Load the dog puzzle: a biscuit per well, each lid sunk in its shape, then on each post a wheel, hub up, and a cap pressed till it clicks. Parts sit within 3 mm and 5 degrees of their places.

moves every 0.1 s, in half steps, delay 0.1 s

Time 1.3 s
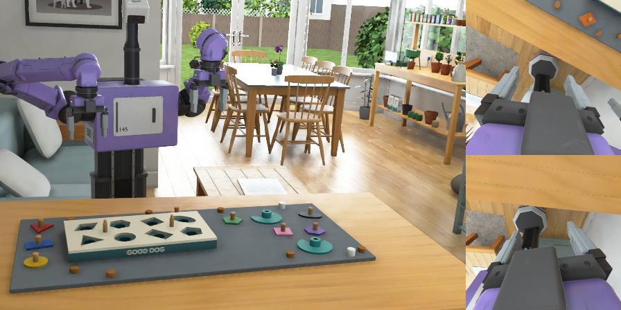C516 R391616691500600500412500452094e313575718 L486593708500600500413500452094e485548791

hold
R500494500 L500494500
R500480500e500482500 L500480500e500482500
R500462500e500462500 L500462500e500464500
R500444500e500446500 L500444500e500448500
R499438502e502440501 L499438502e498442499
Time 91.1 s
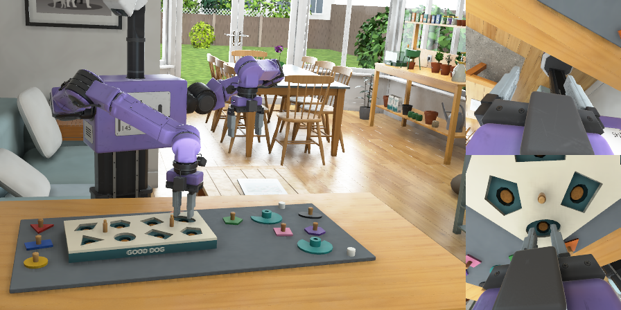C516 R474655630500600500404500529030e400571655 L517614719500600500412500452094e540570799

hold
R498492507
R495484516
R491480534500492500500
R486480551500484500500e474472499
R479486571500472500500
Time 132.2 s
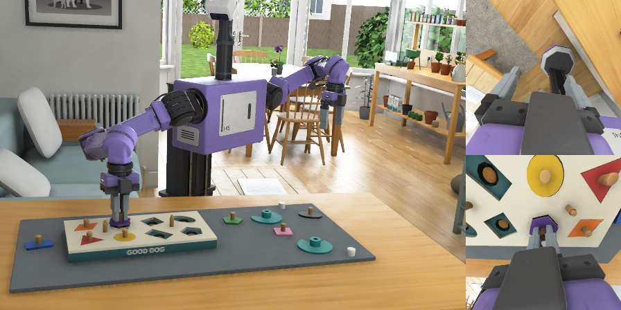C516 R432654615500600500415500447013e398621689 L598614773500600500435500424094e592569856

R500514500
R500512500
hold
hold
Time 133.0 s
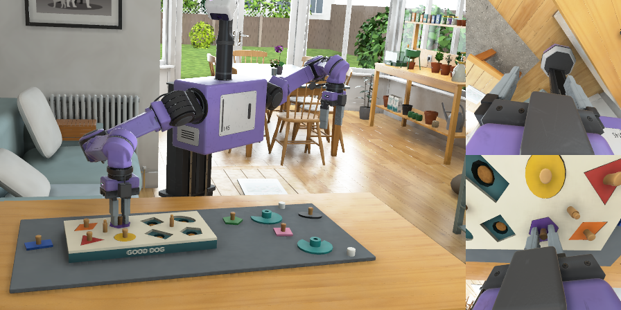C516 R432657615500600500415500447028e399622690 L598614773500600500435500424094e592569856

hold
R500496500
R500482500e501500498
R498466501
R493452498
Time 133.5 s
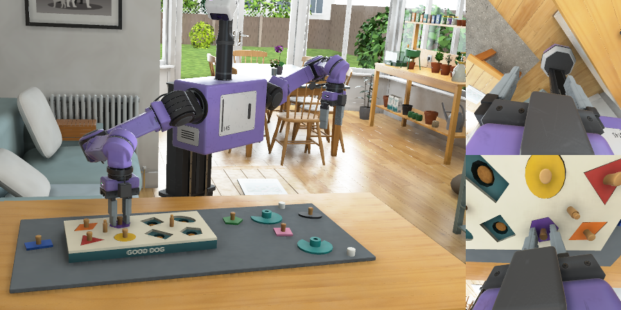C516 R432656615500600500415500447027e399622689 L598614773500600500435500424094e592569856

R483448492
R468452484
R451460477
R431470466
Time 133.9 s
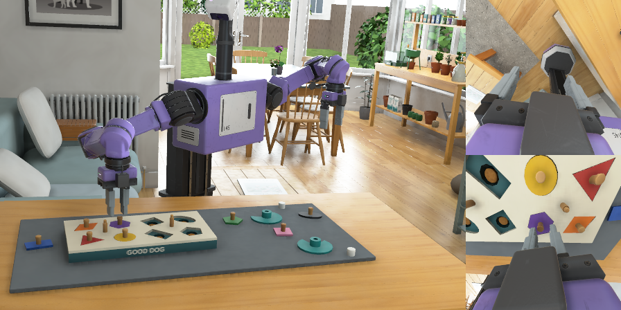C516 R429648614500600500415500447027e398617688 L598614773500600500435500424094e592569856

R415482459
R395492448500500500500
R378502440
R368510435
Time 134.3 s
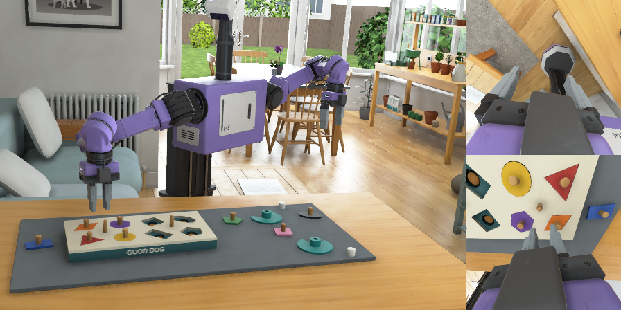C516 R415645607500600500415501447027e399616684 L598614773500600500435500424094e592569856

R365516434
R378522442
R396526452
R418528464
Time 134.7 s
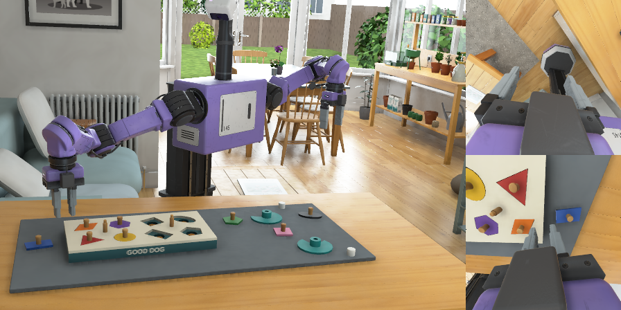C516 R397647598501600501415501447027e402614678 L598614773500600500435500424094e592570856

R438528473
R459526481
R473524487
R485520492
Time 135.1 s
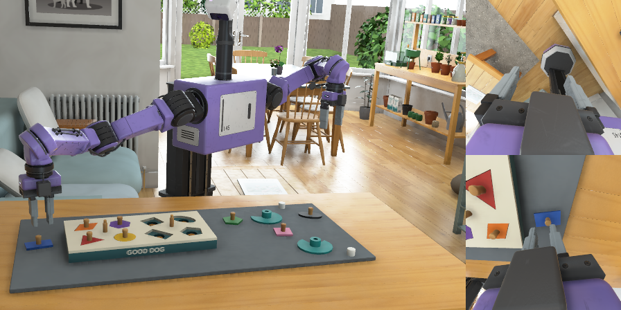C516 R385651593501600501415501447027e405611673 L598614773500600500435500424094e592569856

R493516496
hold
hold
hold
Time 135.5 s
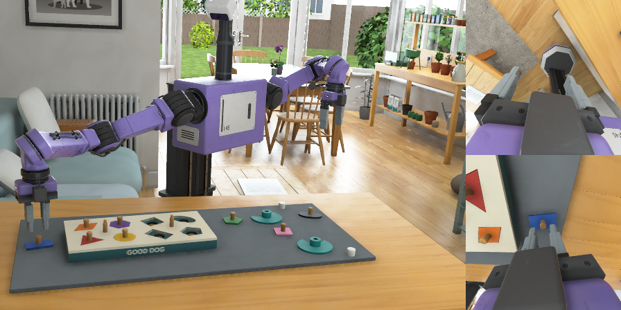C516 R383654592500600500415500447027e406611672 L598614773500600500435500424094e592569856

hold
R502516499
R502530499
R502544499
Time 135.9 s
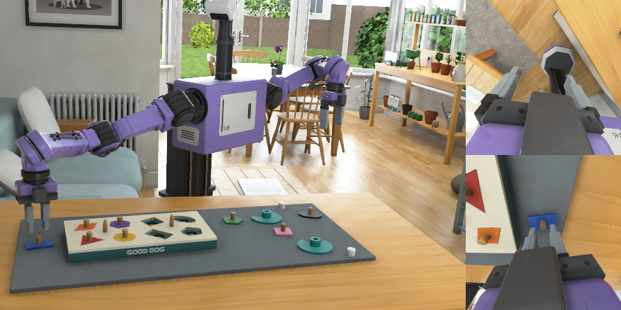C516 R384655592500600500415500447027e406611672 L598614773500600500435500424094e592569856

R500544500
R500538500e504516501
R500526500
R500516500
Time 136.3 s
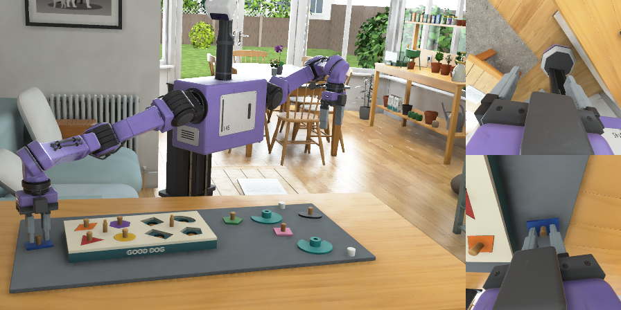C516 R384662592500600500415500447027e406613673 L598614773500600500435500424094e592569856

hold
hold
R501500502500500500473
hold
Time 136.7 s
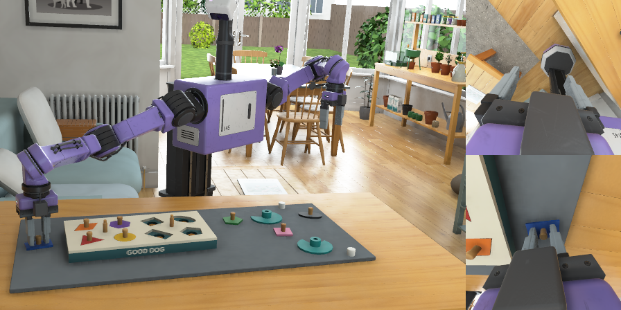C516 R384663592500600500415500447027e406614673 L598614773500600500435500424094e592569856

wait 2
R502498499
R506486500
R515470502
R530452504500506500500
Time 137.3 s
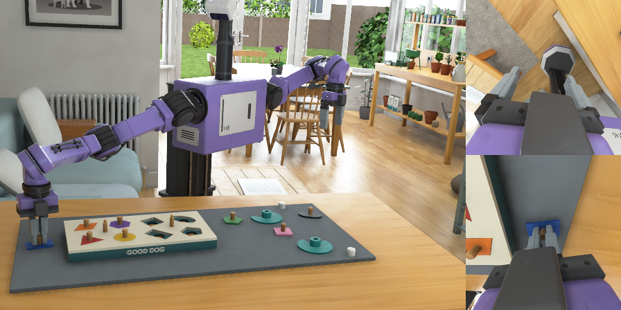C516 R384662592500600500415500447013e406614673 L598614773500600500435500424094e592569856

R546438507500514500500
R565432510500524500500
R583428511502532499500
R605432515502538499500
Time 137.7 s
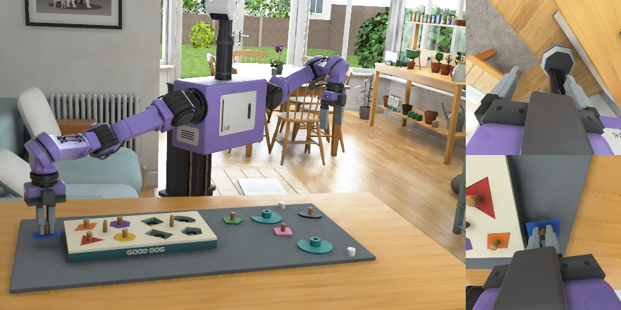C516 R392653593500600499411499454013e404613675 L598614773500600500435500424094e592569856

R622436516501540498500
R637448520501540498500e492482502
R646460519501538498500e497480497
R650474520501538498500e503480489
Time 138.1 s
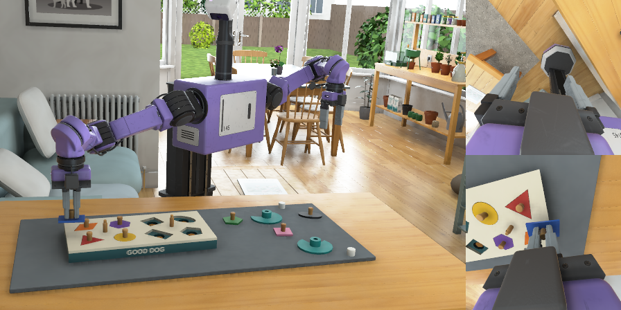C516 R408644595499600499404499472013e403611676 L598614773500600500435500424094e592569856

R652486519501538498500
R652498521501540498500
R651506522501540498500
R635514520501540498500
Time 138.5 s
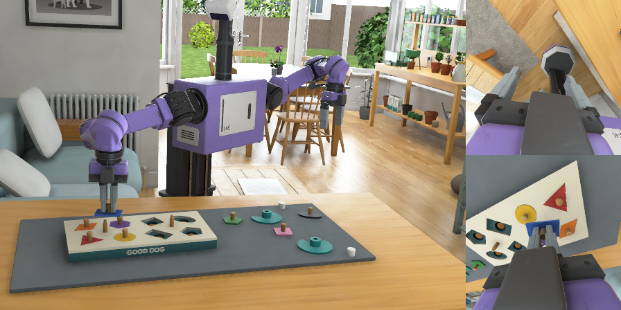C516 R434641598499600500400499495013e404606673 L598614773500600500435500424094e592569856

R618520517499538498500
R593524512499538498500
R576528511499538498500
R559528508499536498500
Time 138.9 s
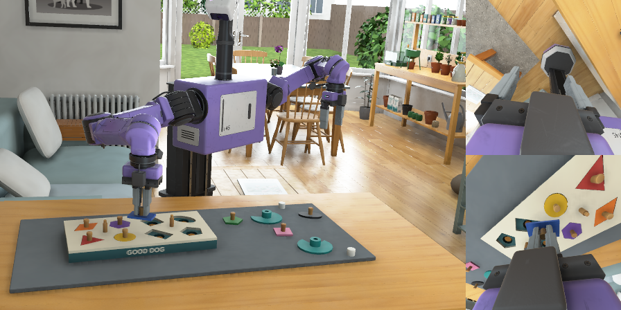C516 R453644601499600500401500517013e407602669 L598614773500600500435500424094e592569856

R545530505499532498500
R530528504500524500500
R520526503500518500500
R509522502
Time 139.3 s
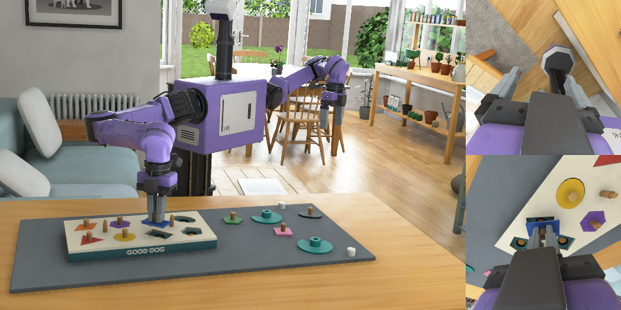C516 R459648602500600500405500532013e408601668 L598614773500600500435500424094e592569856

R502520501
R500514500
hold
R500504500
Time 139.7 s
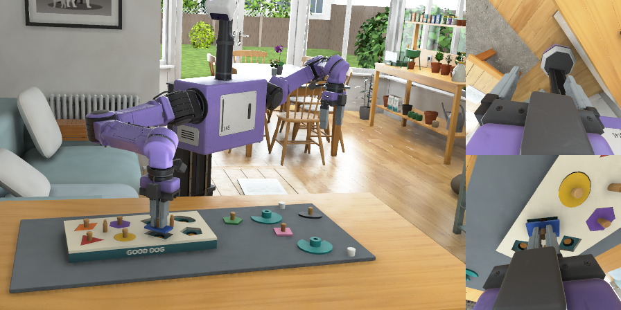C516 R461652602500600500407500536013e408601667 L598614773500600500435500424094e592569856

hold
hold
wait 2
R501506502
R501512502
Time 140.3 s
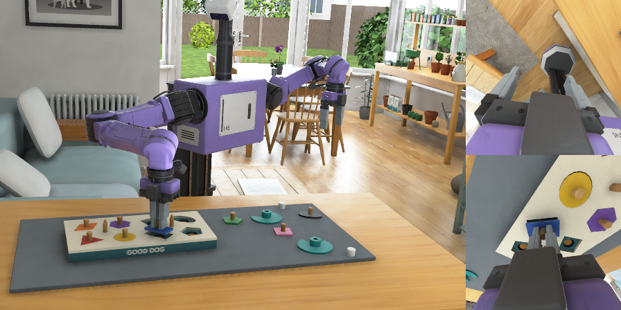C516 R461652602500600500407500536013e408601667 L598614773500600500435500424094e592569856

R501516502
R500516500
R500516500
R500514500
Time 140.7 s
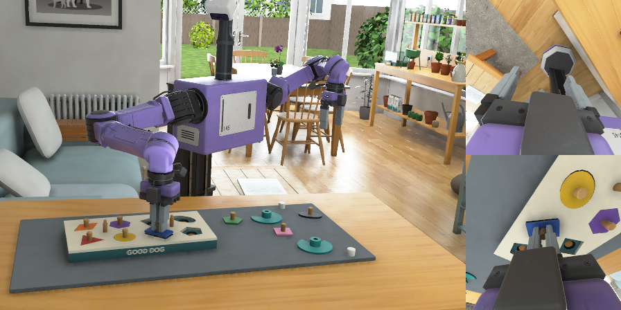C516 R461654602500600500407500536013e408601667 L598614773500600500435500424094e592569856

R502514499
R500510500
R500508500
hold
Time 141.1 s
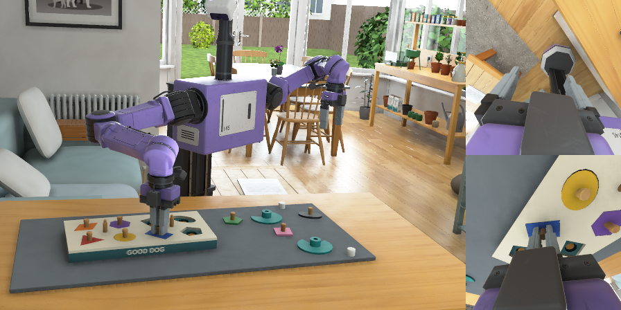C516 R461657602500600500407500536013e408601667 L598614773500600500435500424094e592569856

hold
hold
R501502502500500500513
hold
hold
